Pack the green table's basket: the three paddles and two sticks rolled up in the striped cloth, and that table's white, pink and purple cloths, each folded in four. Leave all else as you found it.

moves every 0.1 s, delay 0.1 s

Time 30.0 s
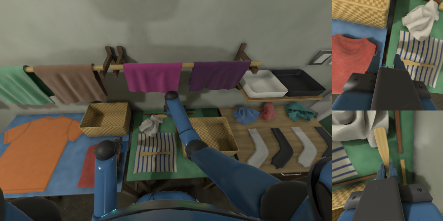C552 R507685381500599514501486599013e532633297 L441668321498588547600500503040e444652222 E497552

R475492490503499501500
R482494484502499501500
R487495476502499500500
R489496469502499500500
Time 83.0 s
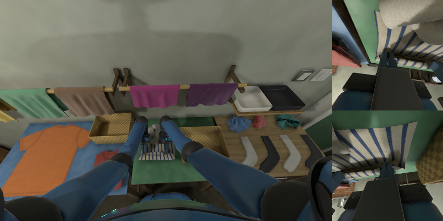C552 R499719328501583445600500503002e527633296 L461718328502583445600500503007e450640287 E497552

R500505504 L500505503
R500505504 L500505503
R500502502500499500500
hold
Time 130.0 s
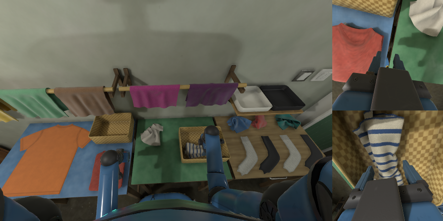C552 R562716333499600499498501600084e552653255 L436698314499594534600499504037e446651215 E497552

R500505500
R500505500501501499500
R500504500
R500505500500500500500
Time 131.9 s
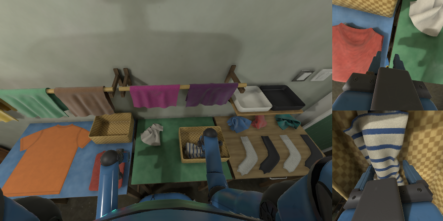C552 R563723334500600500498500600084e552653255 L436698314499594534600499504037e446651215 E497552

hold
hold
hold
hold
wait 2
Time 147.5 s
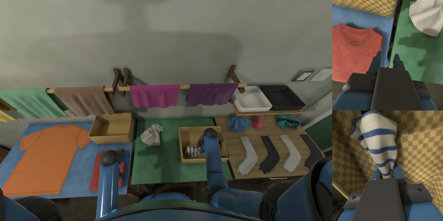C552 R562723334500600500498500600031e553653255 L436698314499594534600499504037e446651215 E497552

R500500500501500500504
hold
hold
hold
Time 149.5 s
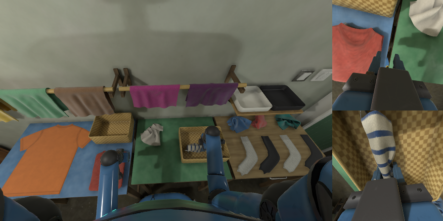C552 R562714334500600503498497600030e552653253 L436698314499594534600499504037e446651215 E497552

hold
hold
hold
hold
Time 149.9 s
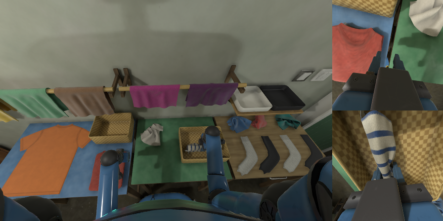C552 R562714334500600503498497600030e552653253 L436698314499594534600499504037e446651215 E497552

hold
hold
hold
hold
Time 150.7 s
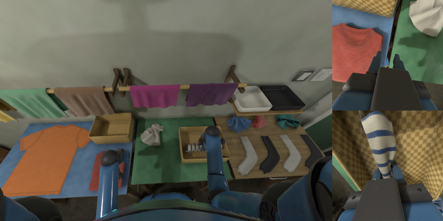C552 R562712334500600504499496600030e552653252 L436698314499594534600499504037e446651215 E497552

R500479500502502500500
R500479501502502500500
R500481501502502500500
R498483501501505501500
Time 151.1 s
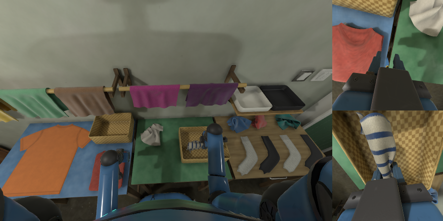C552 R562704334500600507501493600030e552653251 L436698314499594534600499504037e446651215 E497552

R496485501501507501500
R493486500502510501500
R489487499502514501500
R487488500501516501500
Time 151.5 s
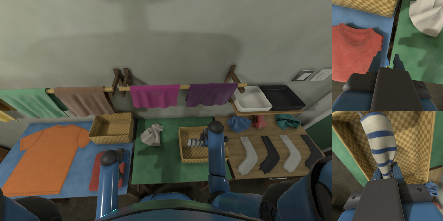C552 R561697334500600509512491599030e552653251 L436698314499594534600499504037e446651215 E497552

R487489500501517502500
R486492500501517502500
R486495500500516502500
R487497500500515502500
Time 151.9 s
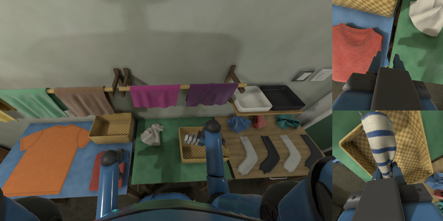C552 R556692334500599511534490593030e551653250 L436698314499594534600499504037e446651215 E497552

R487498500500514502500
R487499500500513502500
R486499500500513502500
R486499500500514501500
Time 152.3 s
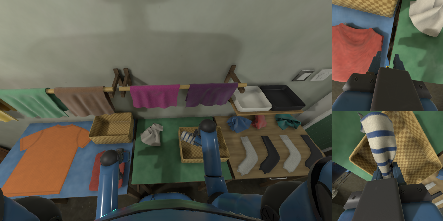C552 R550691334500599511555491583030e551653251 L436698314499594534600499504037e446651215 E497552

R486499500500514501500
R486499500500513502500
R486499500500513502500
R485500500500514502500
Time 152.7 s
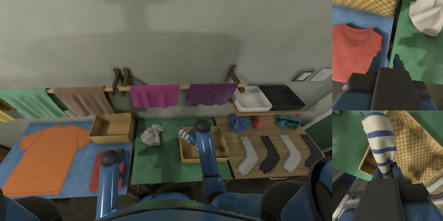C552 R542691334500599511573492568030e550653251 L436698314499594534600499504037e446651215 E497552

R485500500500514502500
R485499500500513501500
R485499500500513501500
R485499499500514502500
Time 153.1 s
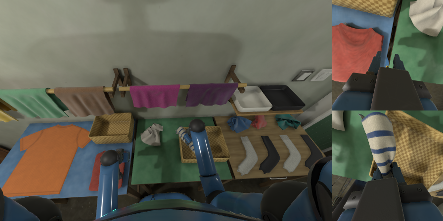C552 R536691335500599511586494551030e549653252 L436698314499594534600499504037e446651215 E497552

R485499499500514502500
R485499500500513502500
R485500500500513502500
R485500500500514502500
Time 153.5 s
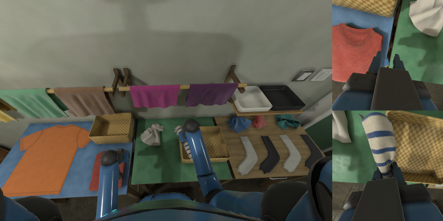C552 R529691335500599511595496531030e548653254 L436698314499594534600499504037e446651215 E497552

R485499500500514502500
R485499500499513502500
R487500500499512501500
R492500500500508501500
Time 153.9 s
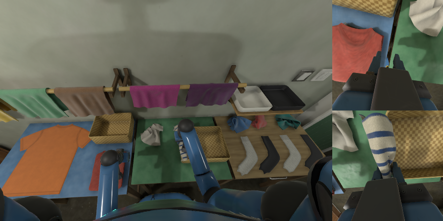C552 R522691335500599510599499510030e547653255 L436698314499594534600499504037e446651215 E497552

hold
hold
hold
R495500500500506500500
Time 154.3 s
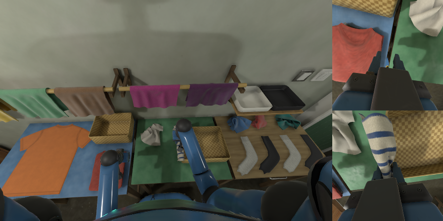C552 R520691335500599510600500503030e546653256 L436698314499594534600499504037e446651215 E497552

R488500500500512501500
R486499500500513501500
R486500500500513501500
R486501500500514502500
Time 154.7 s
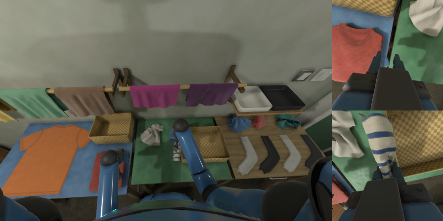C552 R516691335500599510599501489030e545652257 L436698314499594534600499504037e446651215 E497552

R487501500500514502500
R487501500500513502500
R487501500500513502500
R487501500499514501500
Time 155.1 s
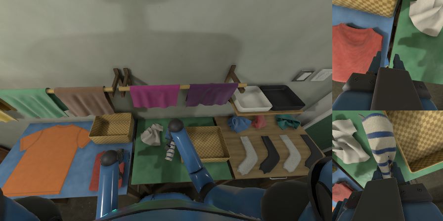C552 R510692335500599510595503468030e543652259 L436698314499594534600499504037e446651215 E497552

R487501501499514501500
R486502501500513502500
R487502500500513502500
R488502500500514501500
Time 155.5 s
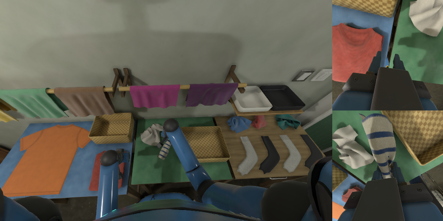C552 R504693335500600509586505449030e541651261 L436698314499594534600499504037e446651215 E497552

R487502500500514501500
R488502500500513502500
R488503499499513502500
R488503499499514501500
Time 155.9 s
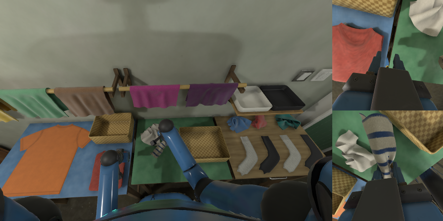C552 R498694336500600509573507431030e539651263 L436698314499594534600499504037e446651215 E497552

R488503500500514501500
R489503500500514502500
R489504499499514502500
R489505499499515501500
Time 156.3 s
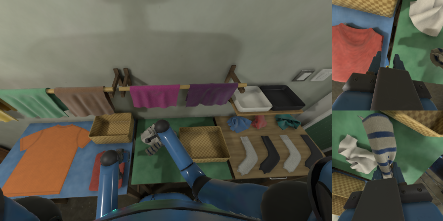C552 R493695336500600509556507417030e537650265 L436698314499594534600499504037e446651215 E497552

R488507499499516501500
R487509499499517501500
R488511499499517501500
R489513499498516501500
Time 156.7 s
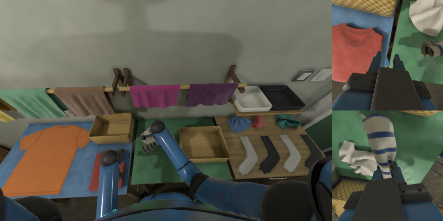C552 R488699335500600507533507406030e534649267 L436698314499594534600499504037e446651215 E497552

R490514499498515501500
R492514500498512501500
R495514499498509501500
R498514497498506501500
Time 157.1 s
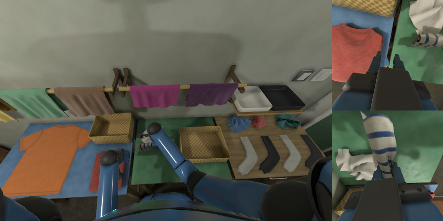C552 R483705335500600504511504401030e531648269 L436698314499594534600499504037e446651215 E497552

R500514495498504500500
R501513494498503500500
R501511493498502500500
R500506495
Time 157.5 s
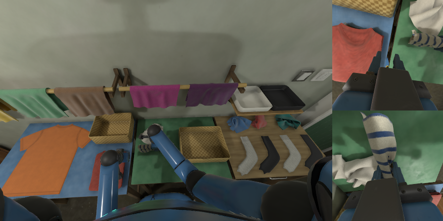C552 R483712333500600501504501400030e531647269 L436698314499594534600499504037e446651215 E497552

hold
hold
hold
hold
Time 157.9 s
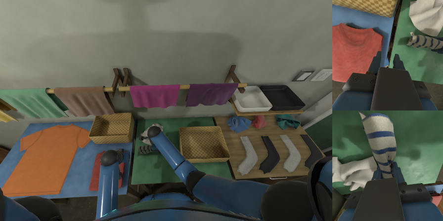C552 R483713332500600500503500400030e531648269 L436698314499594534600499504037e446651215 E497552

hold
R501501499
R500503498
R500505498
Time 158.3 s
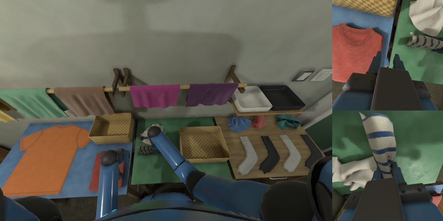C552 R483713332500600500503500400030e531648269 L436698314499594534600499504037e446651215 E497552

R500504498
R500504498
R500504497
R500504497
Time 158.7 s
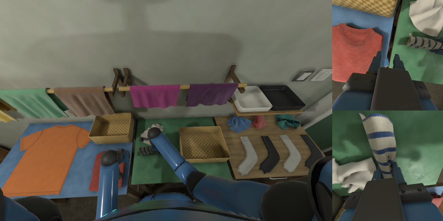C552 R483716331500600500503500400030e531648268 L436698314499594534600499504037e446651215 E497552

R500504497
R501504497
R501505498
R500505498
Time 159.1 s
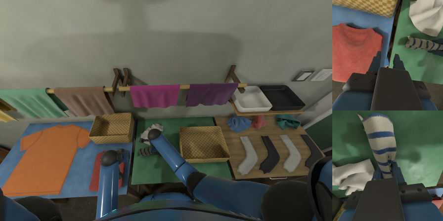C552 R483718330500600500503500400030e532648268 L436698314499594534600499504037e446651215 E497552

R500504498
R500504497
R500504497
R500504498500499500500
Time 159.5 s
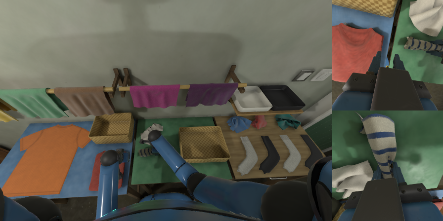C552 R483720329500600500503500400030e532648267 L436698314499594534600499504037e446651215 E497552

R500504498
R500504498
R500504497
hold
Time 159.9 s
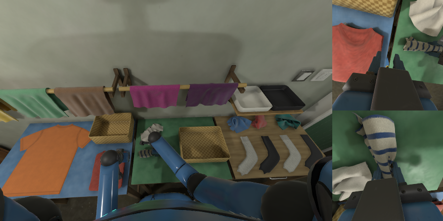C552 R483722328500600500504500400030e532648267 L436698314499594534600499504037e446651215 E497552

R501501499
hold
R500500500
hold
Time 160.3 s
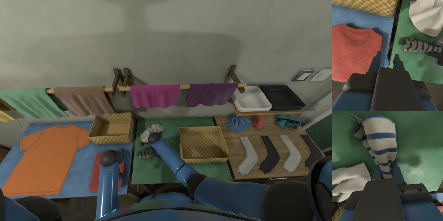C552 R483723328500600500504500400030e532649267 L436698314499594534600499504037e446651215 E497552

hold
hold
hold
hold
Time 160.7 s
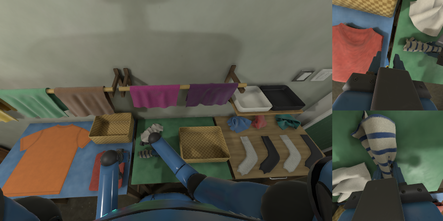C552 R483723328500600500504500400030e532649267 L436698314499594534600499504037e446651215 E497552

hold
hold
hold
hold
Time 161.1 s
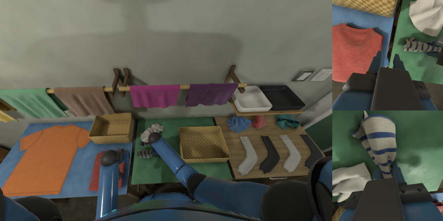C552 R483723328500600500504500400030e532649267 L436698314499594534600499504037e446651215 E497552

hold
hold
hold
hold
